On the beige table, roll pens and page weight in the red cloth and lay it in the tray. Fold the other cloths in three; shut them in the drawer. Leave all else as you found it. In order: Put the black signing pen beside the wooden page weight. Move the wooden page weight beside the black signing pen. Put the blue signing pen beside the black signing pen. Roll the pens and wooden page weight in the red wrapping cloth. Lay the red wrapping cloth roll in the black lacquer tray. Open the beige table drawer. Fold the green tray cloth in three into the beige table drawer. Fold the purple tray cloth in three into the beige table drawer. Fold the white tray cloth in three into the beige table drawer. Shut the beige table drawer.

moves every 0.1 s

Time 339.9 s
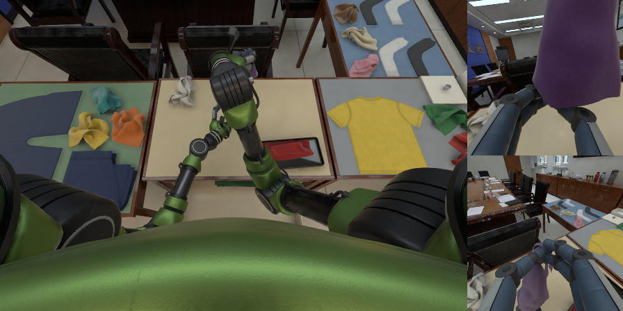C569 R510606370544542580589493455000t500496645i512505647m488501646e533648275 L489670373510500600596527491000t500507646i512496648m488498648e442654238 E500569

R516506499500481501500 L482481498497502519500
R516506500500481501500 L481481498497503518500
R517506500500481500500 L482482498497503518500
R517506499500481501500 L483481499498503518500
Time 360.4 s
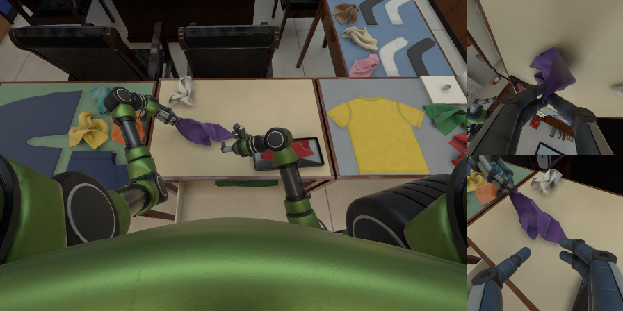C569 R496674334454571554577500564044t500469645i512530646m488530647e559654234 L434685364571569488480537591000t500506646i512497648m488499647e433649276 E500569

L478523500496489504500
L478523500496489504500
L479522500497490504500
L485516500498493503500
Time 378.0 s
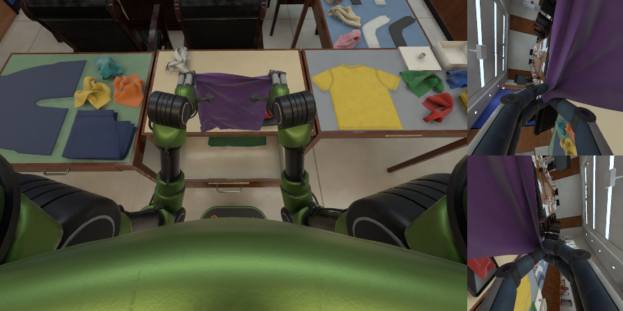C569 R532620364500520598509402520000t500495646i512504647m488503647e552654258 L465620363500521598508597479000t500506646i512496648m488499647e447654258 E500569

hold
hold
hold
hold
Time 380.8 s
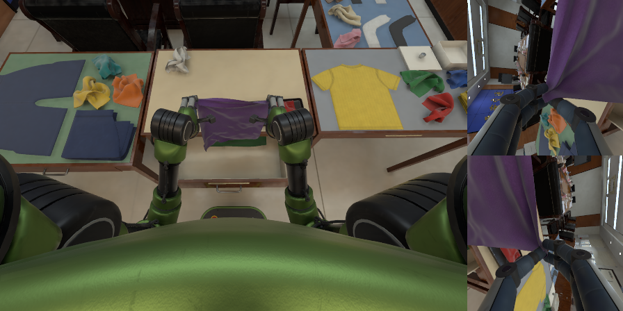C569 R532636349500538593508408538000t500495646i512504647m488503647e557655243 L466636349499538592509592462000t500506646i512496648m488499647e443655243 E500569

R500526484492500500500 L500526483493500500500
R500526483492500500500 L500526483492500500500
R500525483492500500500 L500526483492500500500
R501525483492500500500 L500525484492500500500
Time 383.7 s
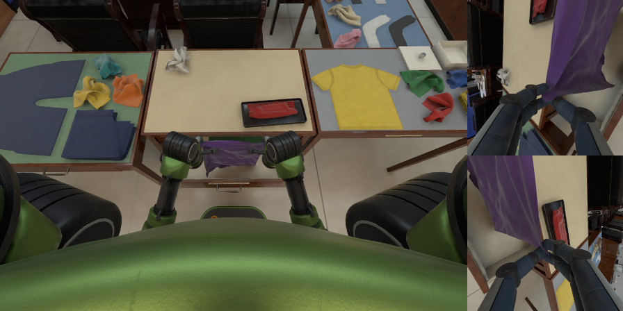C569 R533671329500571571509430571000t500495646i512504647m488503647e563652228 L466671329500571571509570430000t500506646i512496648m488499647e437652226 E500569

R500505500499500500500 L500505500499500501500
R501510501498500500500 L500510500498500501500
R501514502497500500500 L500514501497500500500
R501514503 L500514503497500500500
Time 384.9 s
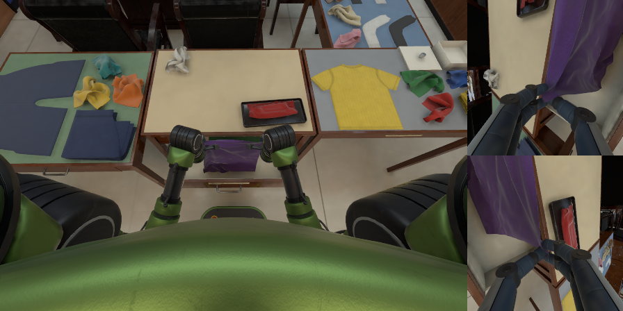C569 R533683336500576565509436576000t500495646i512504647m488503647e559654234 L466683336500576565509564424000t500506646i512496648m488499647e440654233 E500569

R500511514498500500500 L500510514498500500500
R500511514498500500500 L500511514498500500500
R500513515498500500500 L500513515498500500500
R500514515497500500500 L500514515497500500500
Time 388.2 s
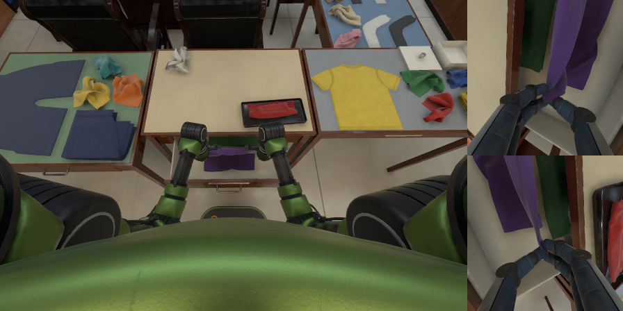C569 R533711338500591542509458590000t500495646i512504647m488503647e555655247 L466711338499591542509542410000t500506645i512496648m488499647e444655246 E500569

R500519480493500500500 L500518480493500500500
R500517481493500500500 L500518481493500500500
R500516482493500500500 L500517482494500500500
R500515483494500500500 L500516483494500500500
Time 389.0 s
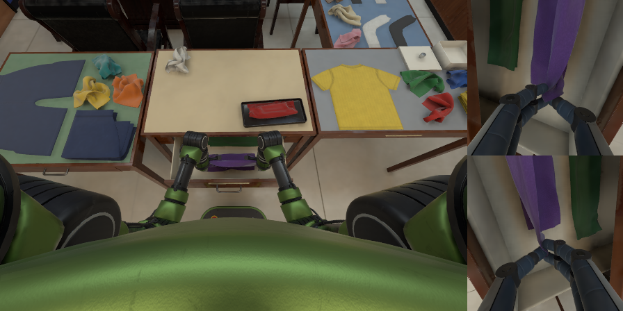C569 R533722327500596529509471595000t500495646i512504648m488503647e556655244 L466722326500596529509529405000t500505645i512496648m488499647e444655243 E500569

R501513486496500500500 L500513486496500500500
R501512487496500500500 L500512487496500500500
R501508490 L500509490
R500504494498500500500
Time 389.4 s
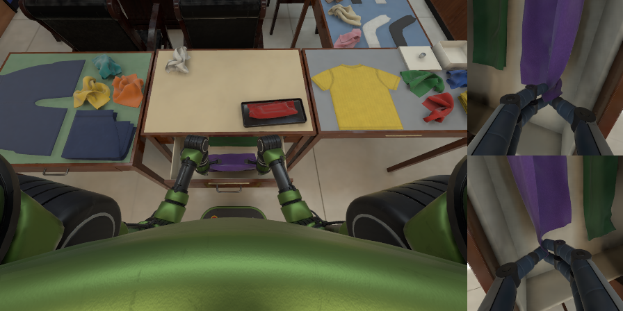C569 R533727322500597525509475596000t500495646i512505648m488503647e556655243 L466726322500597525509525404000t500505645i512496648m488499647e444655243 E500569

hold
R500500499
hold
hold
R500501503499500500500 L499501502499500500500
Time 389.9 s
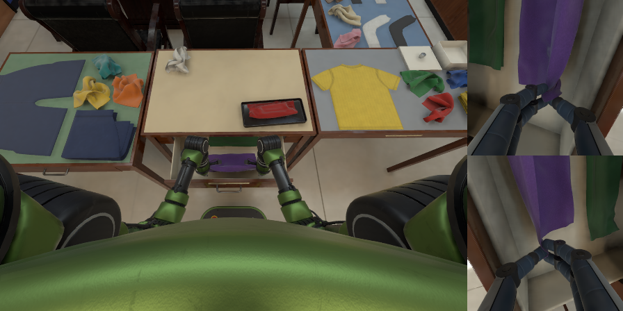C569 R533727322500597524509476597000t500495646i512505648m488503647e556655243 L466727322500597524509524403000t500505645i512496648m488499647e444655242 E500569

R500504506498500500500 L499503506498500500500
R500508511497500500500 L499507510497500500500
R500511513496500500500 L500511513496500500500
R500513515496500500500 L500513515496500500500
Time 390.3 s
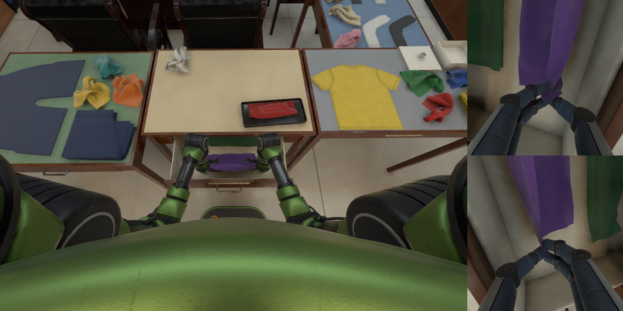C569 R533729325500598521509479597000t500495646i512505648m488503647e555655248 L466729324500598521509521403000t500505645i512496648m488499647e445655247 E500569

R500513515496500500500 L500513516496500500500
R500513516496500500500 L500513516496500500500
R500514516496500500500 L500514516496500500500
R500514516496500500500 L500514516496500500500
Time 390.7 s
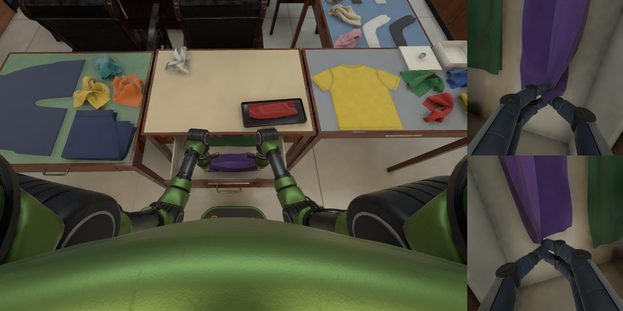C569 R533734330500599516509484598000t500495646i512505648m488503647e553654257 L466734330500599517509517402000t500505645i512496648m488499647e447654256 E500569

R500514517496500500500 L500514517496500500500
R499514517497500500500 L500514517496500500500
R499514517497500500500 L500514517496500500500
R500513516496500500500 L500513516496500500500
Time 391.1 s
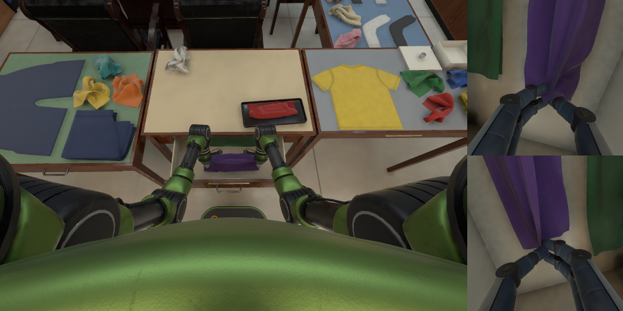C569 R532739335500599512509488599000t500495646i512505648m488503647e551653266 L466739335500599512509512401000t500505645i512496648m488499647e448653266 E500569

R500512515496500500500 L500512515497500500500
R500511512 L500511512497500500500
R500509509498500500500 L500509509
R500508506 L500508506498500500500
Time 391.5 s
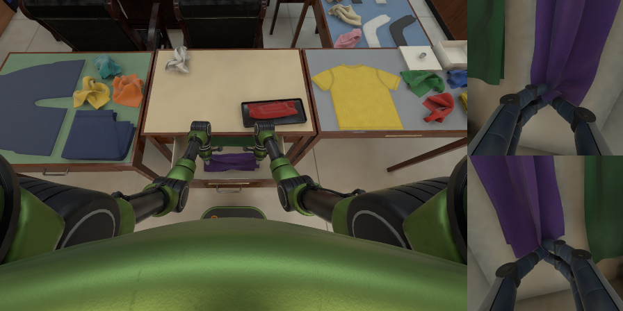C569 R532743340500600508509492599000t500495646i512505648m488503647e549650275 L466743339500600508509508401000t500505645i512496648m488499647e450650275 E500569

R500506504499500500500 L501506504
R500504502499500500500 L501504502
hold
hold
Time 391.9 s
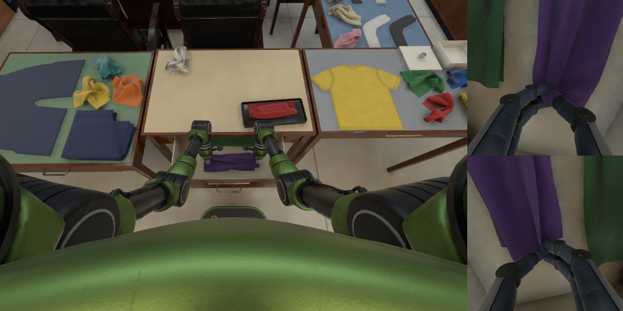C569 R532745341500600507509493599000t500495646i512505648m488503647e549649279 L466745341500600507509507401000t500505645i512496648m488499647e450649278 E500569

hold
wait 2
R498500500 L498500502
R496501501 L496500504
R495501501 L494501507
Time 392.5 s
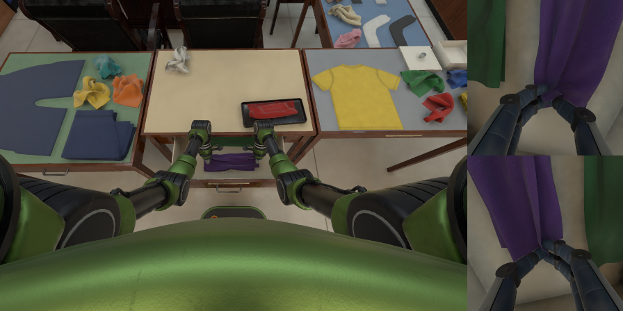C569 R532745341500600507509493599000t500495646i512505648m488503647e548649280 L465745342500600507509507401000t500505645i512496648m488499647e450649279 E500569

R495500502t500514493 L494501506t500487494
R496500501t500507495i500494496m500496496 L495500505t500494496i500506496m500503497
Rt500493499i500507499m500509499 Lt500507499i500492498m500490499
Rt500483500i500516499m500517500 Lt500517500i500483499m500483499
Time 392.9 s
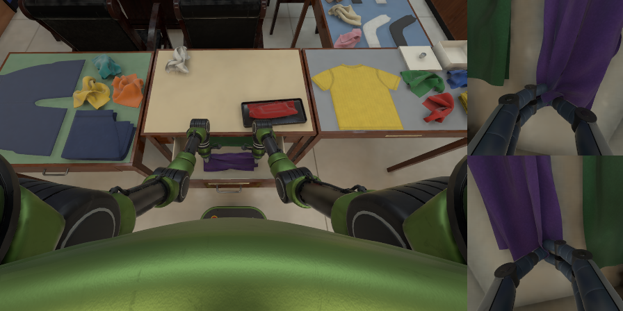C569 R531745342500600507509493599000t500494645i512506647m488505646e548648281 L464745343500600507509507401000t500506644i512495647m488496647e450648281 E500569

Rt500481501i500517500m500518501 Lt500518501i500482499m500480500
Li500487500
Rt500495500i500506500m500505500 Lt500505500i500495500m500493500
Ri500502500 Lt500501500m500498500
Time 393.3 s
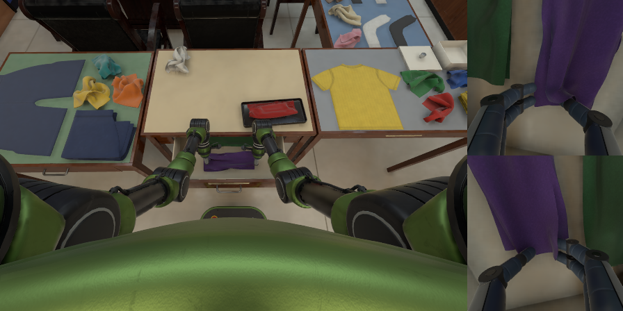C569 R530746342500600507509493599028t500476646i512522647m488522647e548648281 L464745344500600507509507401028t500523645i512478646m488478646e450648281 E500569

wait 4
R500498499 L500499499
R500493498 L500494498
R499487498 L500488497
R499483497 L500483496
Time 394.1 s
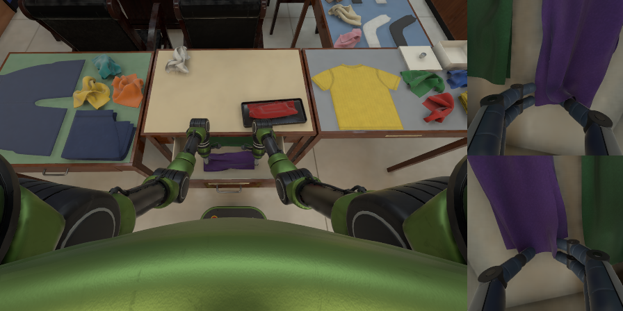C569 R530744342500600507509493599028t500477645i512522647m488522647e548649279 L464744343500600507509507401028t500523645i512478646m488478646e450648280 E500569

R499482497 L500482496
R499487497 L500486497
hold
hold
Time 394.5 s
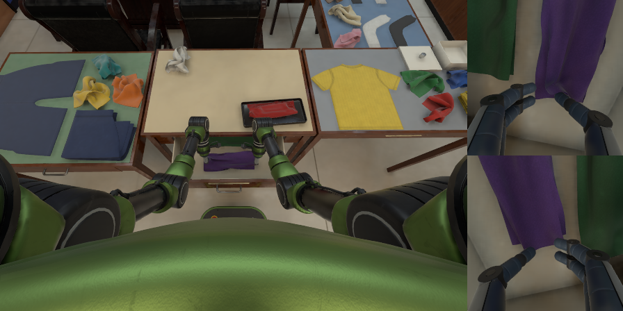C569 R530739341500600507509493599028t500477645i512522647m488522647e549650277 L464739343500600507509507401028t500523645i512478646m488478646e450650277 E500569

hold
hold
hold
R494501498499497500500 L506501493499502500500
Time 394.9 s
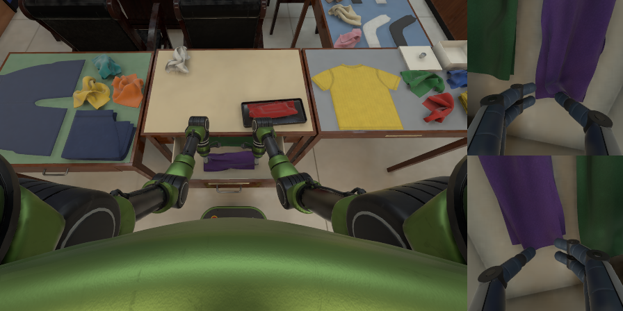C569 R530739341500600507509493599028t500477645i512522647m488522647e549650277 L464739343500600507509507401028t500523645i512478646m488478646e450650277 E500569

R487503498498495500500 L512504487498505500500t500496499i500503499m500503499
R483505498497493500500 L516506484497507500500t500497500i500503500m500503500
R483506498497493500500 L516507484497507501500t500498500i500502500m500502500
R486507497 L513507487498505500500t500494498i500505499m500505499
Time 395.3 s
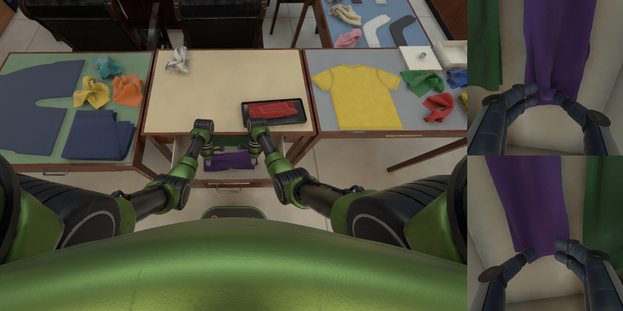C569 R525741341500600504501496600028t500477645i512522647m488522647e546648280 L469741338500600504502504400023t500520645i512480646m488480646e451650276 E500569

R490508498499497500500 L510508490499503500500t500499500i500500501m500500501
R493509498 L506509493t500496499i500503499m500503499
R495510499 L504510495t500492498i500506498m500507498
R497510499 L503511496t500489496i500509497m500509497
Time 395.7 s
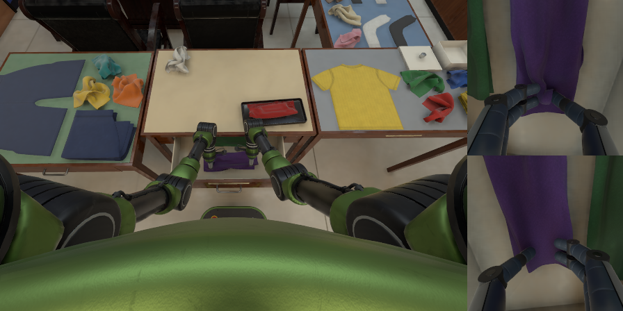C569 R522744340500600503499497600028t500477645i512522647m488522647e544647283 L471744336500600503500503400011t500513643i512485645m488486645e452650276 E500569

R498510498 L502510497m500507498
R499507498 L501507497t500497500i500503500m500503500
Lt500501502i500500501m500500501
L501501500t500505502i500497501m500497501
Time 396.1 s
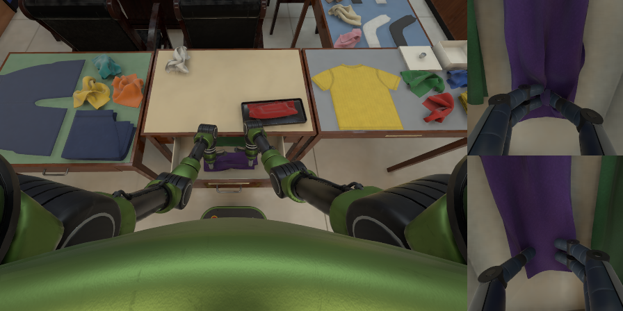C569 R522747340500600503500497600028t500477645i512522647m488522647e543646285 L471747335500600503500503400003t500509642i512489644m488489645e452649277 E500569

R500500499 L501500502t500509503i500494502m500494502
L501499503t500514503i500489502m500489502
L500499503t500509502i500493501m500493501
L500499503t500510501i500491501m500491501
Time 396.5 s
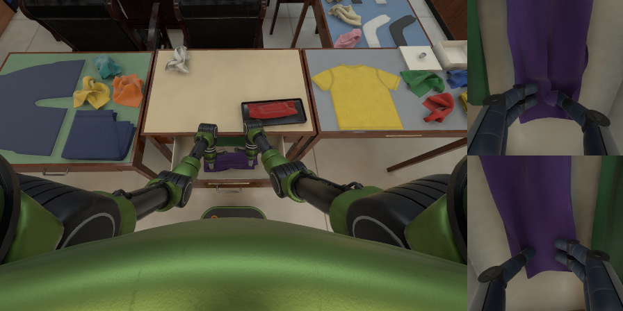C569 R522747340500600503500497600028t500477645i512522647m488522647e543646285 L471747336500600503500503400024t500521645i512480646m488480646e453649278 E500569

L499500503i500496500m500495500
L500500503t500510500i500493500m500493500
L500500503i500496500m500496500
L500500503t500510500i500493500m500494500
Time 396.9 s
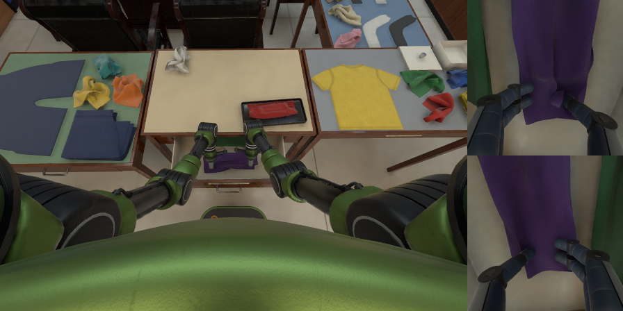C569 R522747340500600503500497600028t500477645i512522647m488522647e543646285 L471747338500600503500503400039t500530645i512474646m488474647e453648280 E500569

L500500503t500509500m500495500
L500500503t500509500i500494500m500494500
L500499503t500507500
hold
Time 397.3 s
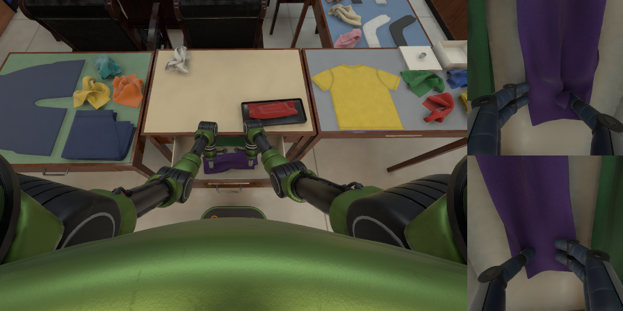C569 R522747340500600503500497600028t500477645i512522647m488522647e543646285 L471747339500600503500503400054t500539645i512468646m488468647e453648281 E500569

Lt500502500i500501500m500501500
Lt500493499i500505499m500506499
L500500499t500486499i500509499m500510499
Rt500500501 Lt500485498i500510498m500510498
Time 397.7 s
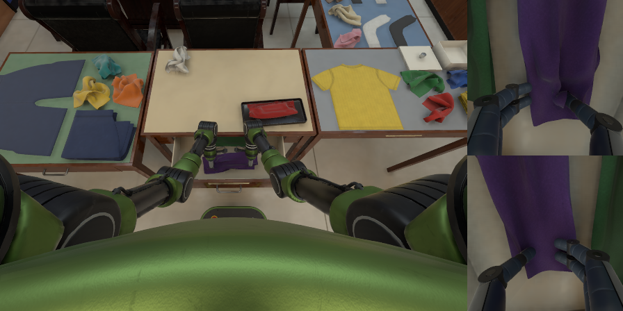C569 R522747340500600503500497600028t500477645i512522647m488522647e543646285 L471747339500600503500503400040t500531644i512473646m488474646e453648281 E500569

Li500508499m500508499
Lt500495500i500505500
Lt500499501
Lt500501501i500501501m500501501
Lt500501501
Lt500501501
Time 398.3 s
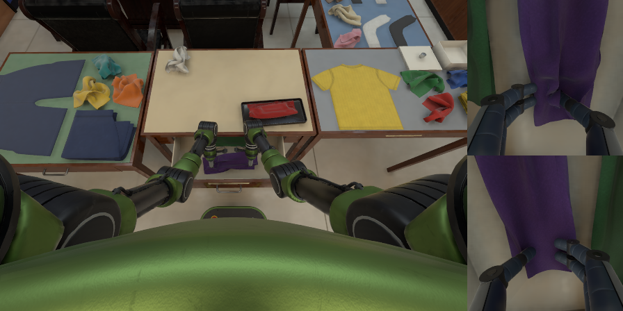C569 R522747340500600503499497600028t500477646i512522647m488522647e543646285 L471747339500600503500503400028t500525645i512479646m488480646e453648282 E500569

Rt500500499 Li500501500m500501500
L500498499t500496499i500504499m500504499
L500496500t500492498i500507499m500507499
L500495500t500493498m500505499
L499495502t500497500i500503500
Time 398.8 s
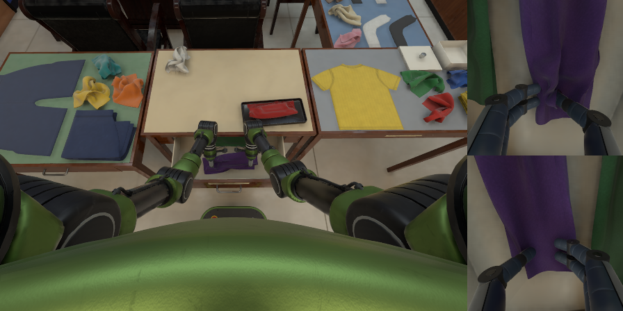C569 R522747340500600503500497600028t500477645i512522647m488522647e543646285 L471746339500600503500503400016t500518643i512485645m488485645e453648281 E500569

L499496503t500500501m500501501
L498497505t500502501m500500501
Rt500500501 L498497507t500502501i500499501
L497497508
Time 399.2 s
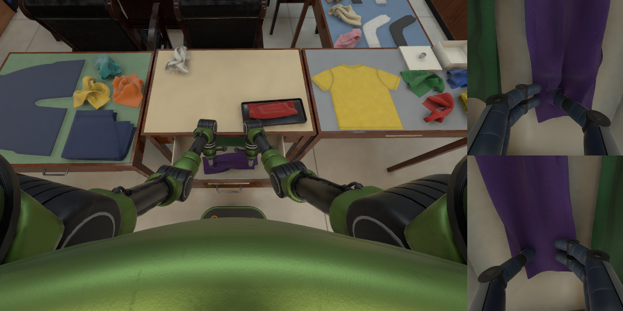C569 R522747340500600503500497600028t500477645i512522647m488522647e543646285 L471745341500600503500503400018t500520644i512485646m488485646e453647282 E500569

L497497509t500505501i500492501m500492501
L497497509t500504501
L497497509
L497497509
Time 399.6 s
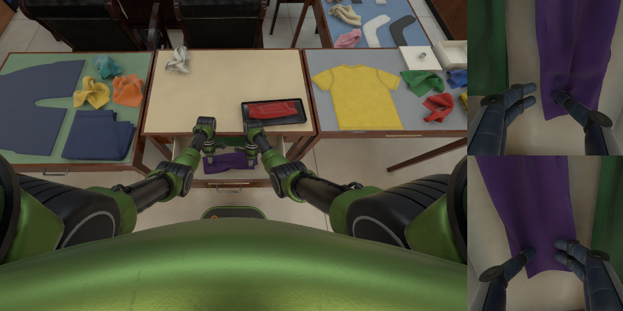C569 R522747340500600503500497600028t500477646i512522647m488522647e543646285 L470744344500600503500503400028t500524645i512478646m488478647e453646285 E500569

Rt500499500 L497496509
L497494508m500499500
L497493508
L497492508
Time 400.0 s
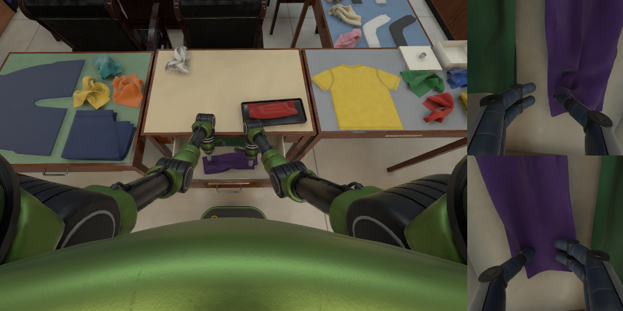C569 R522747340500600503500497600028t500477646i512522647m488522647e543646285 L469743347500600503500503400029t500524645i512477646m488477647e453645288 E500569

L497491508
L497491508
hold
L499496503
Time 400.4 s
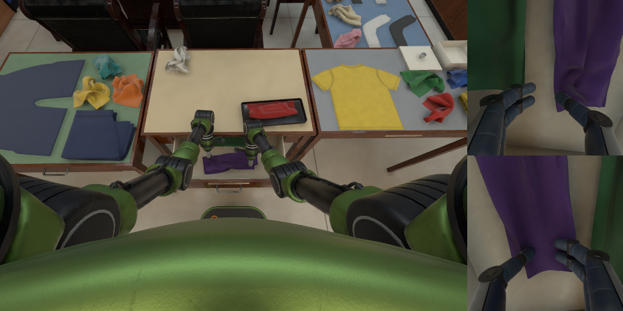C569 R522747340500600503500497600028t500477646i512522647m488522647e543646285 L468740350500600503500503400029t500524645i512477646m488477647e453644290 E500569

hold
hold
hold
hold
L503496497
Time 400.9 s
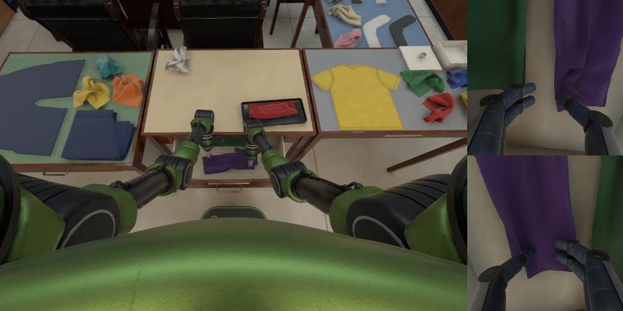C569 R522747340500600503500497600028t500477646i512522647m488522647e543646285 L468740350500600504500504400029t500524645i512477646m488477647e453644290 E500569

L506492494
L509490490
L510491488
L513493485
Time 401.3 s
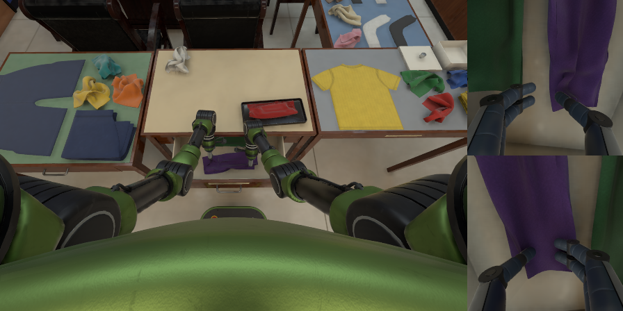C569 R522747340500600503500497600028t500477646i512522647m488522647e543646285 L471738347500600504501504400029t500524645i512477646m488477647e453646286 E500569

L515495483
L518498481
L519500479
L519501480
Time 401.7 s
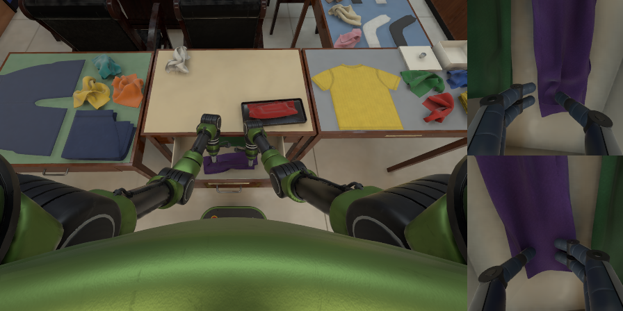C569 R522747340500600503500497600028t500477646i512522647m488522647e543646285 L476737341500600504500504400029t500524645i512477646m488477647e454648280 E500569

L517503481
L515505484
L512509486
L509511490
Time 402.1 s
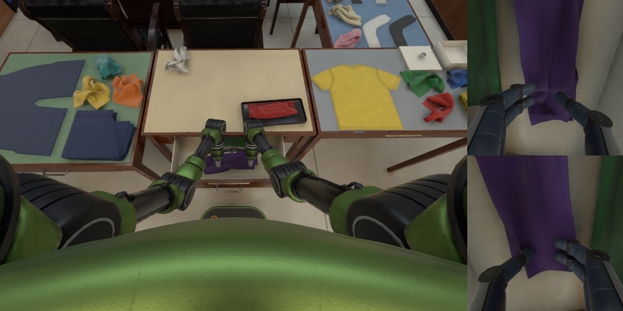C569 R522747340500600503500497600028t500477646i512522647m488522647e543646285 L481739336500600503500503400029t500524645i512477646m488477647e455649276 E500569

L506512493
L504511495
L503510497
L502508498
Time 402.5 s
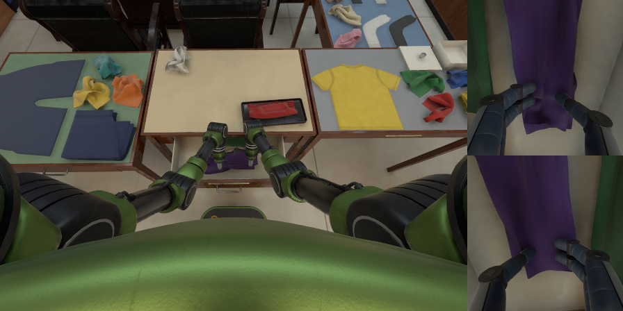C569 R522747340500600503500497600028t500477646i512522647m488522647e543646285 L482743335500600503500503400029t500524645i512477646m488477647e456649277 E500569

L501508499
L500507499
L499507499
L496505499
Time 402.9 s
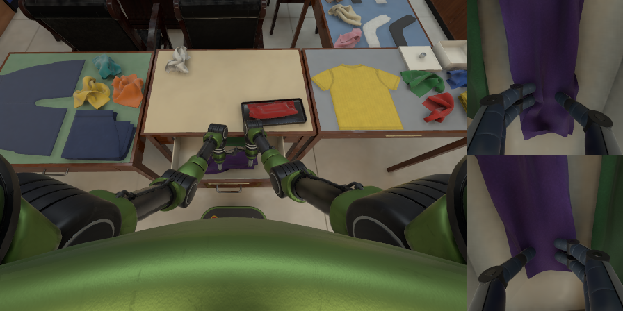C569 R522747340500600503500497600028t500477646i512522647m488522647e543646285 L482746335500600503500503400029t500524645i512477646m488477647e456648278 E500569

L492502499
L489500500
L487499500
L487500499
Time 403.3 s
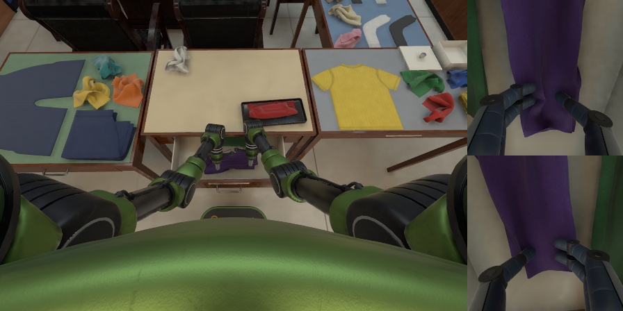C569 R522747340500600503500497600028t500477646i512522647m488522647e543646285 L479746335500600503500503400029t500524645i512477646m488477647e455649278 E500569

Rt500500499 L486500499
L487500499
L487499500
L487499500
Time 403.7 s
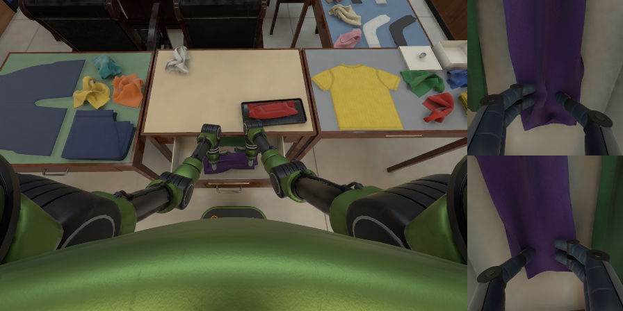C569 R522747340500600503500497600028t500477645i512522647m488522647e543646285 L475746335500600503500503400029t500524645i512477646m488477647e454649277 E500569

Rt500500501 L487499500
L487500499
L487500499
L487500499
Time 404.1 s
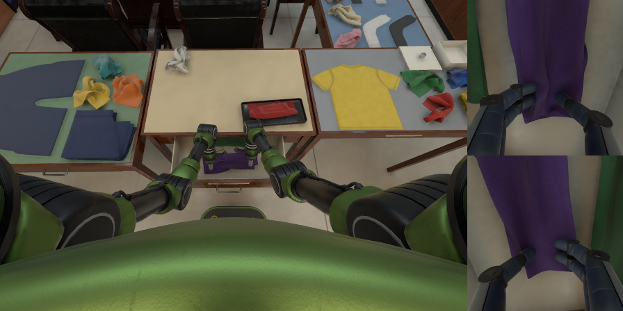C569 R522747340500600503500497600028t500477645i512522647m488522647e543646285 L470746335500600503500503400029t500524645i512477646m488477647e452650276 E500569

L487499500
L487499500
L488499500
L492500499
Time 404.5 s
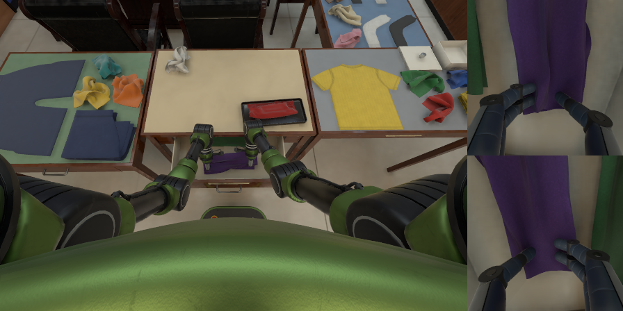C569 R522747340500600503500497600028t500477645i512522647m488522647e543646285 L466746335500600503500503400029t500524645i512477646m488477647e451650275 E500569

L496500499
Rt500499500
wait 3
L500500499
R500500497t500500501 L500501498
R500500493 L500501496
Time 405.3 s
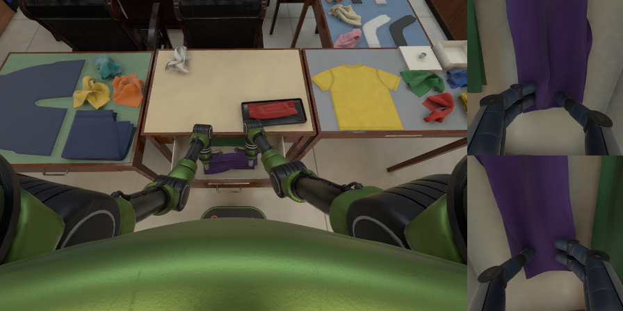C569 R522747340500600503500497600028t500477645i512522647m488522647e544646285 L466746335500600503500503400029t500524645i512477646m488477647e450650275 E500569

R500500490 L500501494
R500500487 L500500493
R500500487t500498500 L501500492
R500500486 L501500492
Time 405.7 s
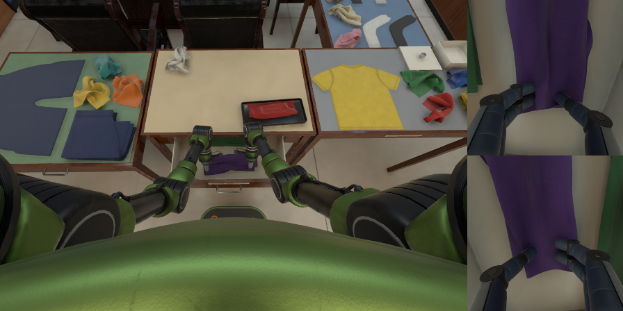C569 R522747337500600503500497600027t500478646i512522647m488522647e544648281 L466747333500600503500503400029t500524645i512477646m488477647e450651273 E500569

R500500486 L501500492
R500500486t500498500 L500500492
R500500487 L500499492
R500500487 L500499492t500501500
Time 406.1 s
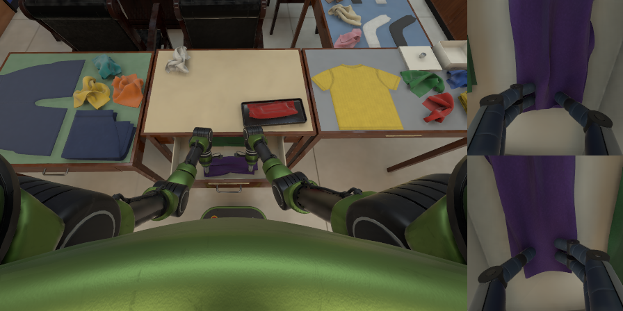C569 R522747333500600503500497600028t500477645i512522647m488522647e546650276 L466747331500600503500503400029t500523645i512477646m488477647e450651271 E500569

R500500487t500498501 L501500492
R500500486 L501500492
R501500486 L501499492
R501500487 L500499492
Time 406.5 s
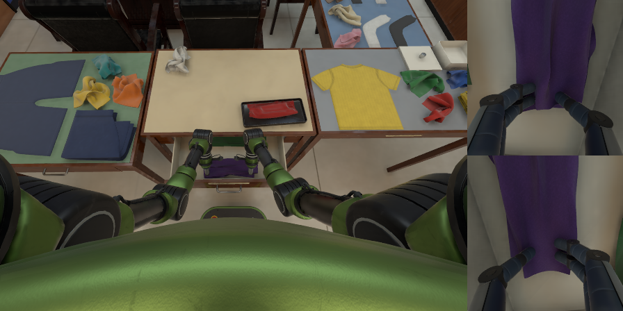C569 R522747329500600503500497600029t500476646i512522647m488522647e547651272 L466747328500600503500503400030t500524645i512477646m488477647e449652268 E500569

R501500486t500499500 L500500492
R500500487 L500500492
R500500487 L501499493
R500500491 L501499494
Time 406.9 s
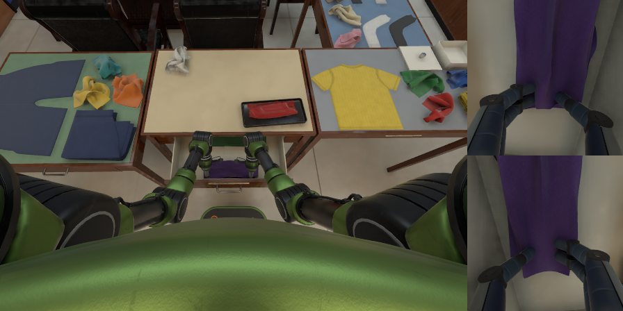C569 R522747325500600503500497600029t500476646i512522647m488522647e548652267 L466747326500600503500503400030t500524645i512477646m488477647e449653266 E500569

R500499495
R500495498501500500500 L500495499
R500491500t500500501 L500491500501500500500
R500486501502500500500t500501500 L500486501
